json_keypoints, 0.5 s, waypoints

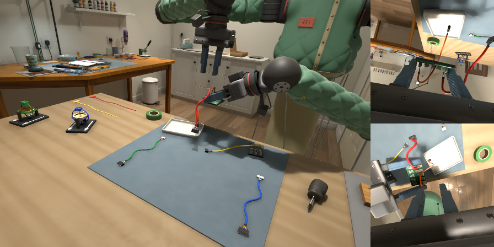R 760 -194 216, 3 -3 -100, 7 -100 3, 30. L 776 -163 140, 1 -87 -49, 100 1 0, 59. Camera 1342 120 338, -75 -50 -43, -58 81 6
{"right": {"points": [756.0, -191.3, 336.0, 758.0, -169.3, 215.3, 761.3, -219.6, 216.8]}, "left": {"points": [775.3, -58.1, 198.4, 815.9, -162.6, 140.0, 737.0, -163.5, 140.1]}}

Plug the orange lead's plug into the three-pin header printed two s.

{"right": {"points": [764.6, -310.4, 340.6, 766.4, -287.8, 220.2, 769.8, -338.0, 221.3]}, "left": {"points": [817.6, -108.2, 187.5, 816.1, -218.4, 128.8, 750.8, -195.9, 128.9]}}
